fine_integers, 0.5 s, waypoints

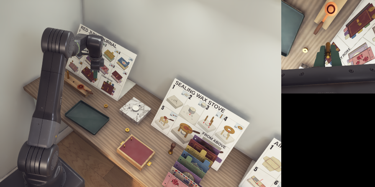R 614 261 148, 0 1 -100, 74 67 0, 12. Base. Camera -161 -518 1218, 58 35 -73, 62 -77 12
61353,26083,14791,-12690,-28685,-65,1178,0,0,0

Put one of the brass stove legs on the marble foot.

67425,8093,14541,-12704,-28708,-20,0,8,14,0
